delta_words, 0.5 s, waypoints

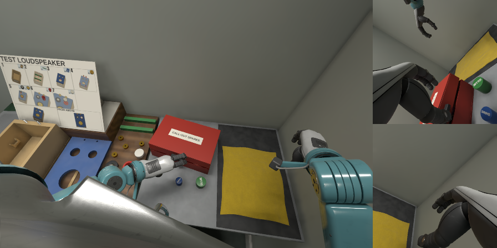R 312 436 229, 12 97 22, 48 -25 84, 65, tips 15 7 124, 21 87 126, 4 87 125. L -41 578 251, 38 83 42, -83 50 -23, 60, tips 15 -9 125, 22 -84 126, 4 -84 126. Base. Head 24 53. Camera 720, 0 79 61, 100 0 0

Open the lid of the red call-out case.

R right 0 open 1t500500500i500500500 L left 4 down 9 away 8 tipaway 5 ccw 18 tipright 14 open 1t500499500i500500500m500500500 B500500500 E500500
